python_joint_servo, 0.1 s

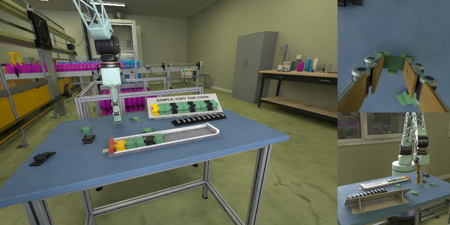R joints 24 31 110 0 38 70, 679 -285 62, 1 -1 -100, 100 -6 1, 41. Torso joints 27. Camera -152 -304 324, 91 -29 -31, -31 -95 -3
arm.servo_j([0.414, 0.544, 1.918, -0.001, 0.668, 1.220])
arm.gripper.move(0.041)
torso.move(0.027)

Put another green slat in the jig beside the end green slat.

arm.servo_j([0.459, 0.516, 1.937, 0.003, 0.686, 1.164])
arm.gripper.move(0.030)
